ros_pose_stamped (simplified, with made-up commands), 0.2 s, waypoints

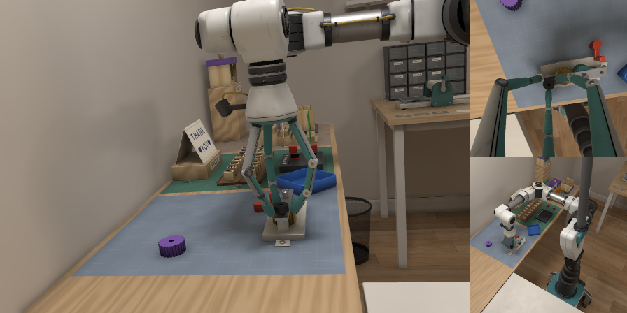R 440 152 58, 0 0 -100, -63 -78 0, 31, tips 0 -22 199, 20 11 200, -19 11 200. Camera 339 811 311, 24 -94 -23, -97 -22 -12
pose: {position: {x: 0.4399, y: 0.1520, z: 0.0579}, orientation: {x: -0.943, y: 0.334, z: 0.000, w: 0.001}}
gripper: {position: 0.0314}
thumb: {thumb_x: 0.0000, thumb_y: -0.0220, thumb_z: 0.1995}
index: {index_x: 0.0196, index_y: 0.0108, index_z: 0.1997}
middle: {middle_x: -0.0191, middle_y: 0.0108, middle_z: 0.1997}

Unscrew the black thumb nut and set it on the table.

pose: {position: {x: 0.4404, y: 0.1523, z: 0.0572}, orientation: {x: -0.785, y: 0.619, z: 0.001, w: 0.001}}
gripper: {position: 0.0310}
index: {index_x: 0.0197, index_y: 0.0108, index_z: 0.1997}
middle: {middle_x: -0.0186, middle_y: 0.0103, middle_z: 0.1996}
